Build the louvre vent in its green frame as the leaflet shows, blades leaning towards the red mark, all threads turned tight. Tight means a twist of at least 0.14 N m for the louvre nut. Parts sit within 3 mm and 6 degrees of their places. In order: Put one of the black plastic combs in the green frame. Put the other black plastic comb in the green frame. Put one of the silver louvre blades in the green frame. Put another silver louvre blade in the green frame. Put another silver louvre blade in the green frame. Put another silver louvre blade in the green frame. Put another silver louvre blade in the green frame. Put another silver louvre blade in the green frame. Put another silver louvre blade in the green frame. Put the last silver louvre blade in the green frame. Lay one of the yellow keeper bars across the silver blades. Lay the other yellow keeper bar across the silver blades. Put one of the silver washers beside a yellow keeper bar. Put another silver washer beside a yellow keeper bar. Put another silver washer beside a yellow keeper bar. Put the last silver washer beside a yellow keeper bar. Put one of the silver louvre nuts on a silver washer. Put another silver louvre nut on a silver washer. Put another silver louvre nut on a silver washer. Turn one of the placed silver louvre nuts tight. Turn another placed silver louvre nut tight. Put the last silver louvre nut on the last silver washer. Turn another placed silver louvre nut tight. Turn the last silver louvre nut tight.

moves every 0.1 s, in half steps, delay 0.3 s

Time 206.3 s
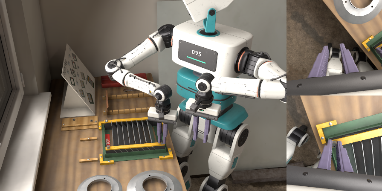C531 R521762585500600500412500547012e467695637 L557725542500600501410500544031e624647508

R500500500500610500500
R500500500500610500500
R500500500500610500500
R500500500500610500500
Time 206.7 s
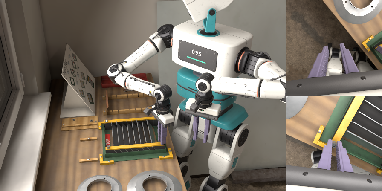C531 R521762585500600500466500594012e469700639 L557725542500600501410500544031e624647508

R500500500502610501500e508512503
R500500500500612500500e501500498
R500500500500612500500e500498500
R500500500500610500500e501498498
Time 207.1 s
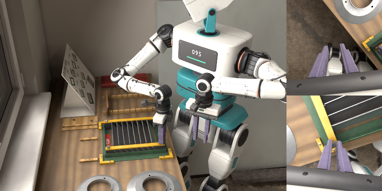C531 R521762586500600500556500583012e473707642 L557725542500600501410500544031e624647508

R501500498500610500500e503502499
R501500498500610500500e499500497
R501500498500610500500e500502500
R501500498500610500500e500500500
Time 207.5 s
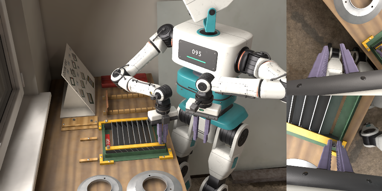C531 R521762586500600500599500513012e473707642 L557725542500600501410500544031e624646508

R501500498500610500500e497494498
R501500498500610500500e498498499
R499500497500610500500e500500500
R499500497500610500500e498498499
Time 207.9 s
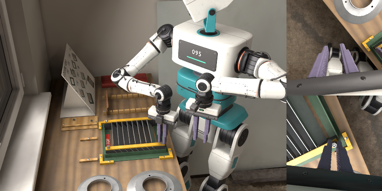C531 R521762586500600500576500435012e473707641 L557725542500600501410500544031e624646508

R498500499500612500500e502502501
R498500499500612500500
R498500499499602502500
R498500499499564502500
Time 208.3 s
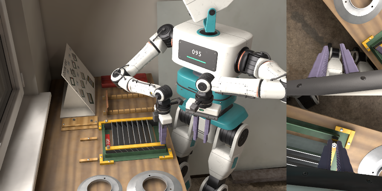C531 R521762585500600500502500400012e473707641 L557725542500600501410500544031e624647508

hold
hold
R500500500500500500500
R500500500500500500510
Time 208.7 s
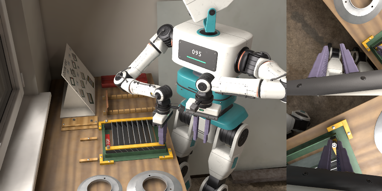C531 R521762585500600500455500411012e476712643 L557725542500600501410500544031e624647508

R500500500500500500507
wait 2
R500496500
R500484500
R495472504
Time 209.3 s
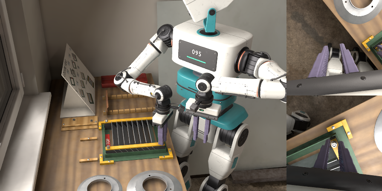C531 R521762585500600500455500411022e476712643 L557725542500600501410500544031e624647508

R468472520502504501500e477480516
R437478538503508502500e462474544
R412488551505510503500
R400498559507512504500
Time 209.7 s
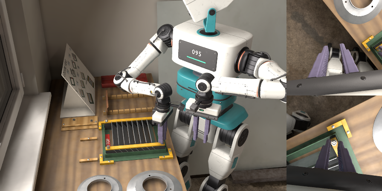C531 R520758586500600500454500411019e474710644 L557725542500600501410500544031e624646508

R398502562507512504500
R398502562505512503500
R397502560505512503500
R396502561507514504500e482456579
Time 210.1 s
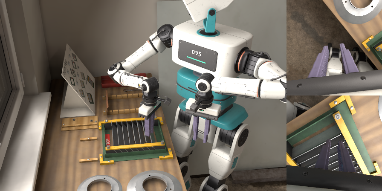C531 R503756596498600503448502415019e467705656 L557725542500600501410500544031e624647508

R396500561507514504500
R396500561504512505500
R396502561504512505500
R396502561506512506500
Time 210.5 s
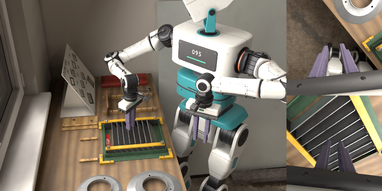C531 R480757609496600507440504420019e462697676 L557725542500600501410500544031e624647508

R396500561506512506500
R396500561506512506500
R396500561506512506500
R397502560505512508500
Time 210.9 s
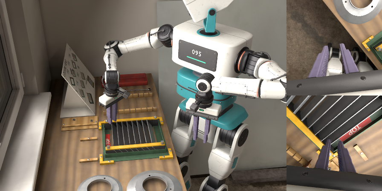C531 R454757624493599512432504427019e461687692 L557725542500600501410500544031e624647508

R398500562505512508500
R396500561503512507500e499482509
R396500561503512507500e496486500
R401504557505512508500e495496492
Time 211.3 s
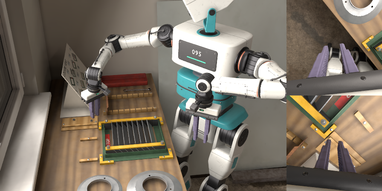C531 R431757637491598516425504434019e462683697 L557725542500600501410500544031e624647508

R426526545506514509500
R453544529506516509500
R478546512505512508500
R492536502503508507500
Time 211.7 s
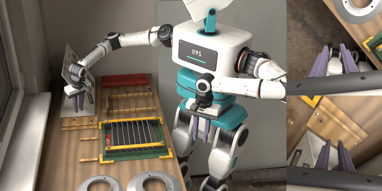C531 R409758650489597520419503442019e461682695 L557725542500600501410500544031e624647508

R498520499
hold
hold
hold
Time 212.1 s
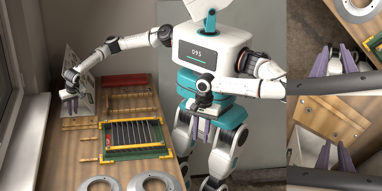C531 R405767652486596524414501449019e461686692 L557725542500600501410500544031e624646508

R501512498497500498500
R501522498492498497500
R499526497491498496500
R499524497492500497500
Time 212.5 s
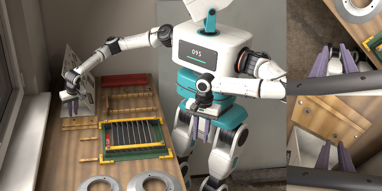C531 R405767652486596524414500449019e461686692 L557725542500600501410500544031e624646508

R502522497495500497500
R501518498
R500510500
hold
